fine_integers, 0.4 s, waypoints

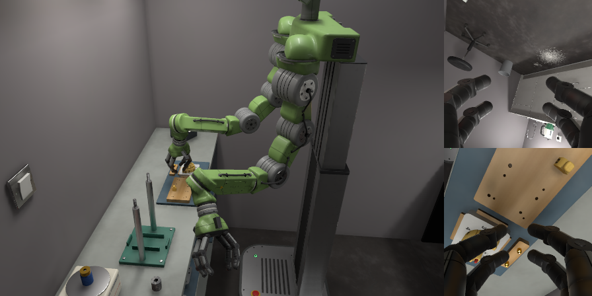R 537 -38 869, 12 -18 -98, 82 58 -1, 24, tips 18 -20 147, 18 20 147, -18 20 146, -18 -20 146. L 285 611 956, -30 70 -65, -78 -57 -26, 66, tips 18 41 147, 18 -41 147, -18 -41 147, -18 41 147. Base. Camera 228 1288 1711, 7 -87 -48, -100 -9 1
53710,-3755,86947,13520,26175,-1597,2353,1842,-1994,14683,1842,1959,14667,-1842,1955,14634,-1842,-1973,14625,28485,61118,95609,-22165,9684,8135,6591,1843,4115,14704,1842,-4076,14683,-1842,-4077,14683,-1842,4076,14683,0,0,0

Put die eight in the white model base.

53763,2779,86447,19571,22359,-2071,2353,1842,-1977,14679,1842,1949,14672,-1842,1897,14637,-1842,-1982,14620,28478,61106,95617,-22163,9676,8128,6617,1843,4132,14704,1842,-4059,14686,-1842,-4059,14686,-1842,4061,14685,12,14,2
